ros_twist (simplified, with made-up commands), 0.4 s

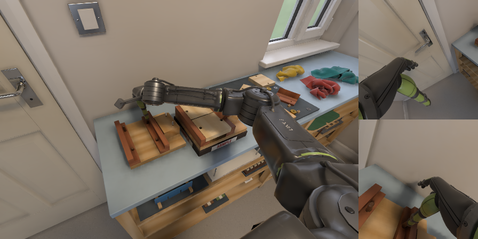R 646 -133 82, 28 1 -96, 96 3 28, 96, tips 12 -11 123, 24 106 124, 6 106 125, -10 40 66, -21 39 59. L 478 331 318, 0 -1 -100, -100 0 0, 96, tips 15 12 123, 21 -106 124, 4 -106 125, -13 -107 122, -28 -104 102. Base. Camera 94 -35 515, 65 -33 -68, -45 -89 0

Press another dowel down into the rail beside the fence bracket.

right_twist: {linear: {x: -0.001, y: 0.001, z: -0.002}, angular: {x: 0.00, y: 0.00, z: 0.00}}
right_gripper: {position: 0.096}
right_thumb: {thumb_x: 0.007, thumb_y: -0.003, thumb_z: 0.000}
right_index: {index_x: 0.000, index_y: 0.000, index_z: 0.000}
right_middle: {middle_x: 0.000, middle_y: 0.000, middle_z: 0.000}
right_ring: {ring_x: 0.000, ring_y: 0.000, ring_z: 0.000}
right_little: {little_x: 0.000, little_y: 0.000, little_z: 0.000}
left_twist: {linear: {x: 0.000, y: 0.000, z: 0.000}, angular: {x: 0.00, y: 0.00, z: 0.00}}
left_gripper: {position: 0.096}
left_thumb: {thumb_x: 0.000, thumb_y: 0.000, thumb_z: 0.000}
left_index: {index_x: 0.000, index_y: 0.000, index_z: 0.000}
left_middle: {middle_x: 0.000, middle_y: 0.000, middle_z: 0.000}
left_ring: {ring_x: 0.000, ring_y: 0.000, ring_z: 0.000}
left_little: {little_x: 0.000, little_y: 0.000, little_z: 0.000}
cmd_vel: {linear: {x: 0.000, y: 0.000}, angular: {z: 0.000}}
